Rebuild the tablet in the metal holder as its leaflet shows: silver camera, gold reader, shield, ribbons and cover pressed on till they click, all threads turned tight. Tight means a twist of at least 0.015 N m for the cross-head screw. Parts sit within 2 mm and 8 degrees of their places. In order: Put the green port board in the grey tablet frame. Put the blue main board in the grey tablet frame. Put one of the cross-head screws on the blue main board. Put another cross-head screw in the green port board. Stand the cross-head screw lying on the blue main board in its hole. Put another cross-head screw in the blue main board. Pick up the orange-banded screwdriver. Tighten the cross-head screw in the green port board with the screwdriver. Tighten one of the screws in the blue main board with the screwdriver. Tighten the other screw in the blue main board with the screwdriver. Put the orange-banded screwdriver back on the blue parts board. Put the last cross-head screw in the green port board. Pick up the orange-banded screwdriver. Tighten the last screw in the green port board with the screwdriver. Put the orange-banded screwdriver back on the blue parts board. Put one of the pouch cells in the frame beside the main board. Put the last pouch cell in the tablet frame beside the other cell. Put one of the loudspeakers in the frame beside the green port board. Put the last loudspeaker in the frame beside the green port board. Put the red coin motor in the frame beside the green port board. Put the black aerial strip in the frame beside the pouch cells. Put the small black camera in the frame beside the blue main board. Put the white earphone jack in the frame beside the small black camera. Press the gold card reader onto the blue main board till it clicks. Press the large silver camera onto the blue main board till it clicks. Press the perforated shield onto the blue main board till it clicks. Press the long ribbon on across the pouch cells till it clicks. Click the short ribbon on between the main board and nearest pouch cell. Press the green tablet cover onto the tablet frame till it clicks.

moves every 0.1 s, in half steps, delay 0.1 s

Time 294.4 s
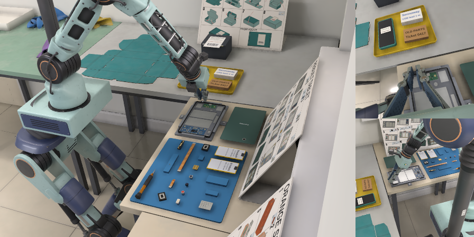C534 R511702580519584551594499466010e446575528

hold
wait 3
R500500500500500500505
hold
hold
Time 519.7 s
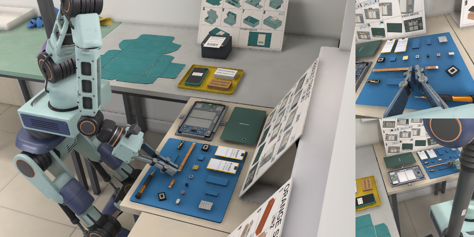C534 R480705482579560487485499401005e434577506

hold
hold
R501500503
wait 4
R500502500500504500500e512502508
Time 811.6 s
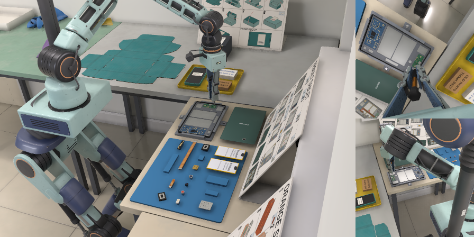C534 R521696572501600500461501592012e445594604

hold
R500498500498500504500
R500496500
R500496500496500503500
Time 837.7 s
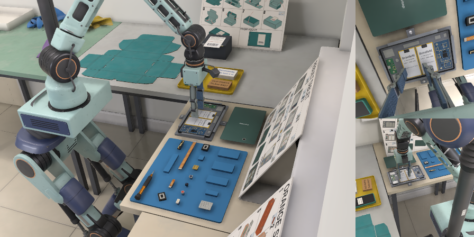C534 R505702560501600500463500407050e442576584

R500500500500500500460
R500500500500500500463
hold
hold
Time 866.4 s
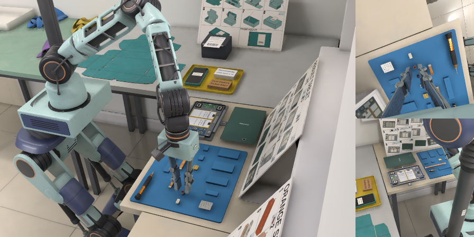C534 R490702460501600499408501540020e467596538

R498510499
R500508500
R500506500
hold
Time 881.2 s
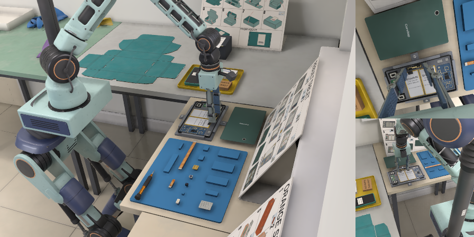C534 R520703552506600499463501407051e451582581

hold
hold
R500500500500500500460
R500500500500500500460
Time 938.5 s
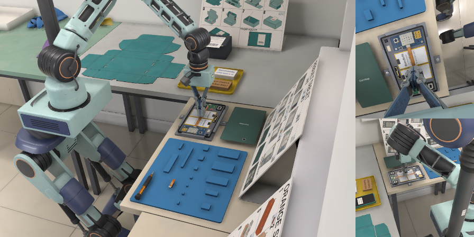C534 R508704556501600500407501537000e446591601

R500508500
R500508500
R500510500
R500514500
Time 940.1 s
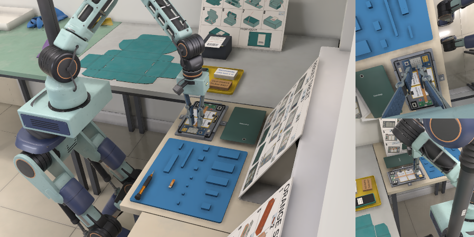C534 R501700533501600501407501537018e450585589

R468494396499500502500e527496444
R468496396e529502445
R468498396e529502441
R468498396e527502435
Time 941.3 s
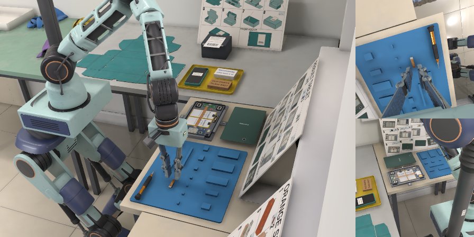C534 R482702471500600500407500537018e465590547

R494506484
hold
hold
R502500501
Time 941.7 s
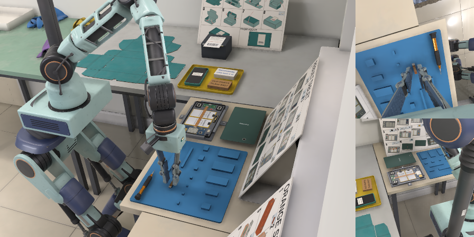C534 R481702469500600500407500537018e465591545

hold
R500504500
R500508500
R500510500
R500510500
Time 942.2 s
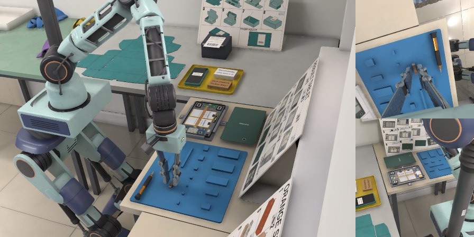C534 R481703469500600500407500537018e465592545

R500508500
hold
hold
R500500500500500500490
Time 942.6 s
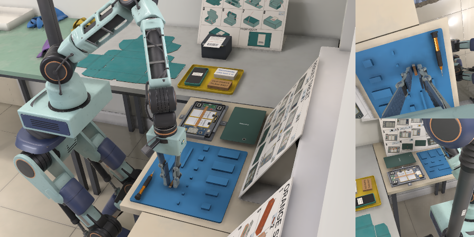C534 R481705469500600500407500537018e466592545

hold
hold
hold
R502500501
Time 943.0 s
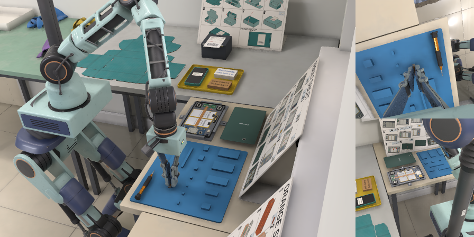C534 R481705469500600500407500537006e466592545

R503490504
R506480512
R511478532
R519484556
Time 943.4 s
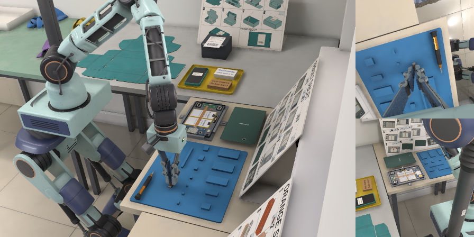C534 R482702471501600500407501537006e464590548

R528488576e489486564
R532492589e487490572
R537496598e484490574
R536496600e480492573
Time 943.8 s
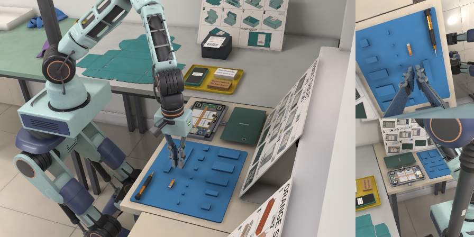C534 R489700489501600500407501537006e461587563

R537498602e478494569
R538500601e477498565
R538502601e478502563
R538504601e478504558
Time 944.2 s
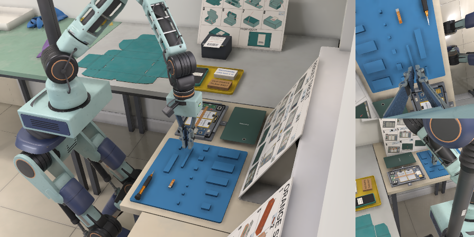C534 R497699511500600500407501537006e456586579

R535506597e480506555
R533506592e483508549
R530508581e485510540
R524510565e490512531
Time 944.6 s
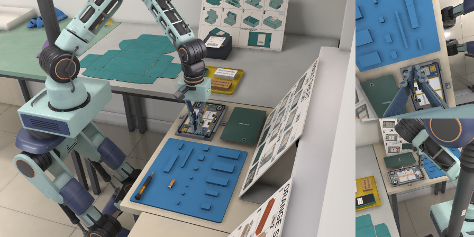C534 R505700532500600500407500537006e452588590

R517512544
R511512528
R506508514
hold
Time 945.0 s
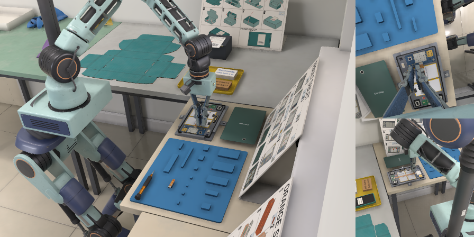C534 R508703541500600500407500537006e451590593

R500500500
hold
hold
hold
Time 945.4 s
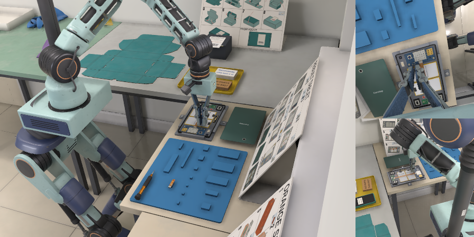C534 R508703541500600500407500537006e451590593

R495498487500500500512
R490498471
R482496454
R476496439
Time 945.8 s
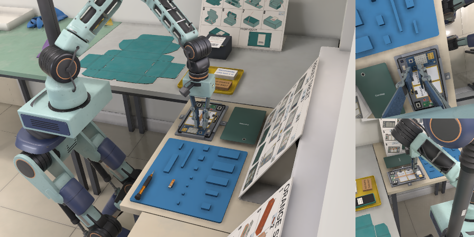C534 R506702535500600500407500537018e452589590

R472494424e516492463
R469494412e519494456
R465494407e520494450
R464494405e518494444
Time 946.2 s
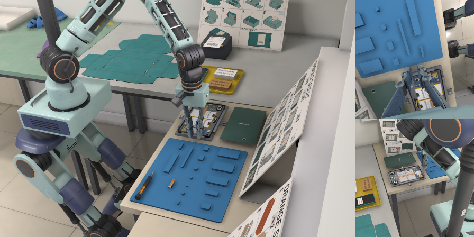C534 R499701517500600500407500537018e456587580

R464494405e520496441
R465496403e519500438
R465496403e519502438
R464496405e517506437
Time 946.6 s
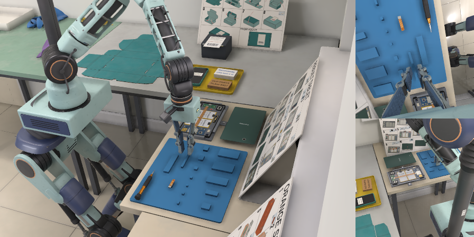C534 R491700495501600500407500537018e460587565

R465498407e516508435
R467502413e514510435
R472504424e512512444
R477508438e509512453
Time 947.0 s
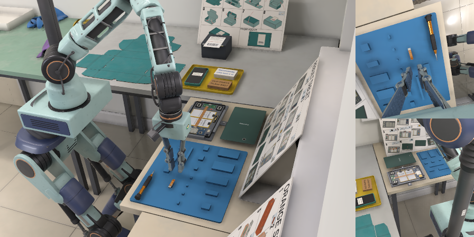C534 R484700476500600500407500537018e464589551

R483510456e508512466
R491512473e505508480
R495508487e504506491
hold
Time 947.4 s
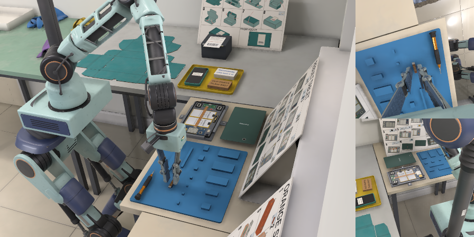C534 R481702469500600500407500537018e465591545

hold
hold
R502504501
R502508501500502500500
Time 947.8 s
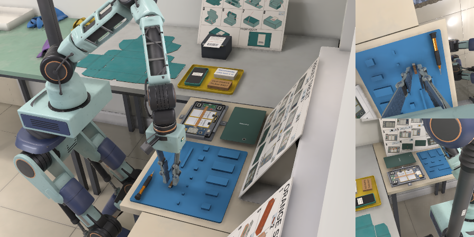C534 R481703469500600500407500537018e465591546

R500510500
R500510500
R499508502
R499506502
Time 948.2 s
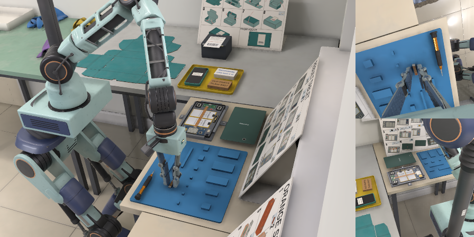C534 R481705470500600500408500538018e466592545

R500502500
hold
R500500500500502500490
hold
hold
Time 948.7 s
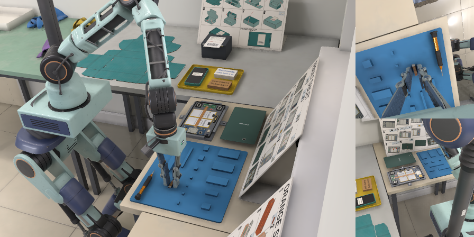C534 R481705470500600500408500539015e466592545

hold
R500498500
R503488504
R504478511
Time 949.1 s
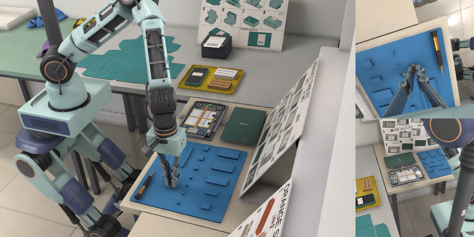C534 R481705470500600500408500539008e466592545

R511478532
R520484554500498500500
R530488577e488486565
R534490590e486488575
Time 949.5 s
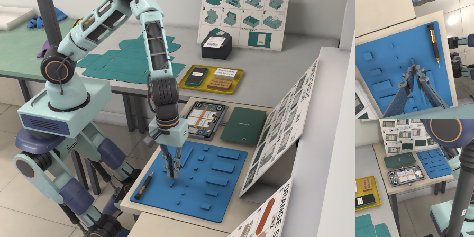C534 R485701478501600500408501538008e463588555

R535494597e482490574
R536496600e478490572
R536498600e478494569
R538500601e479498566
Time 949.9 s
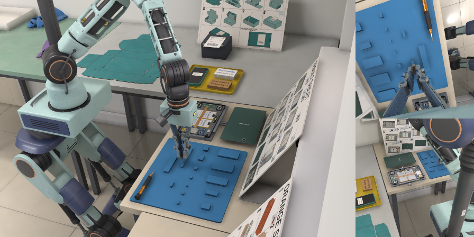C534 R493699500501600499407501538008e458586572

R538502601e478500563
R537502598e478504558
R537504598e478506554
R535506593500498500500e481508549
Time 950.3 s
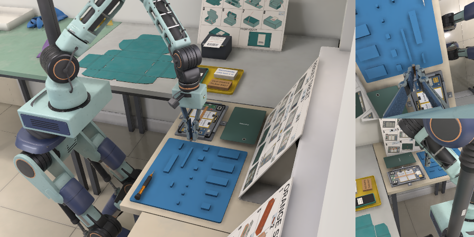C534 R501699522500600500408501538008e453587585

R530510579e487510540
R524512565e491512531
R516512545503500499500e495510520
R510512529
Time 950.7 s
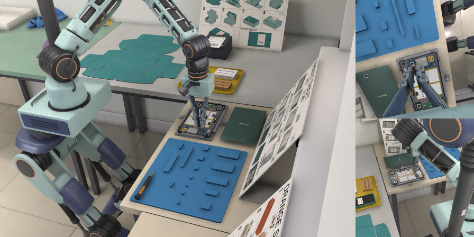C534 R507702539500600499407500537008e451590593

hold
R501502503
R500500500
hold
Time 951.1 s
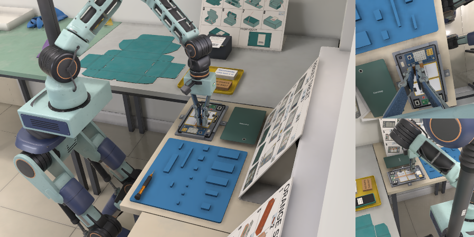C534 R508703541501600500407501537008e451590593

hold
R500504500
R498506499
R499508497
hold
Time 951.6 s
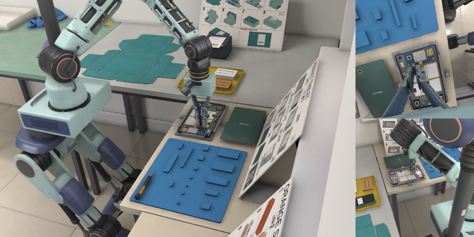C534 R508704541501600500407500537008e452591593

R500502500
R500502500500500500505
hold
R500500500
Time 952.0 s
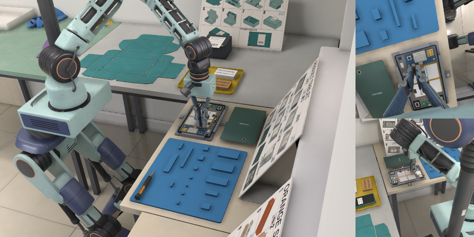C534 R508705541501600500407500537013e452591593

hold
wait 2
R500496500
R500492500
R500492500
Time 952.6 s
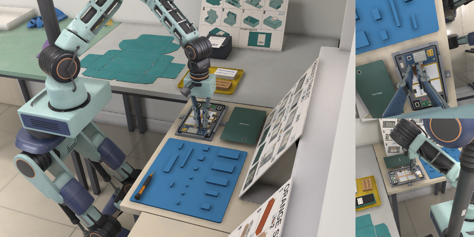C534 R508704541501600500407500537013e452590593

hold
R500498500
R500498500500500500487
hold
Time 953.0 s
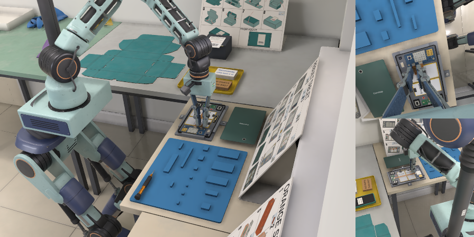C534 R508703541501600500407500537013e451590593

hold
hold
R500502500
R500504500
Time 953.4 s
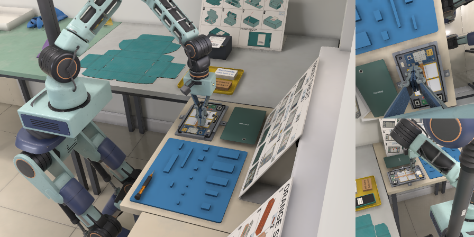C534 R508703541501600500407501537000e451590593

R502506501
R502508501
R500508500
R500508500
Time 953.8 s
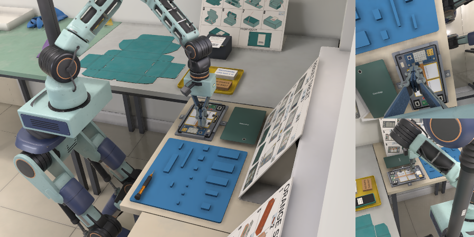C534 R508704541501600500407500537000e452591593

R500508500
R500510500
R500514500
R500516500
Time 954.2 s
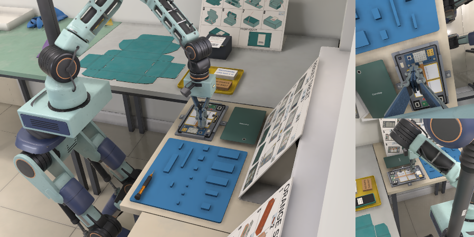C534 R508705541501600500407501537000e452591593

R500518500
hold
hold
R504506500499500502540
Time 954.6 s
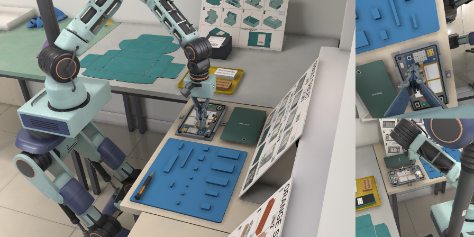C534 R508705541501600500407501537000e452591593

R511494501499500502540
R531486500500500500540
R553484497500500500540e521520493
R576488495500500500540e536534486
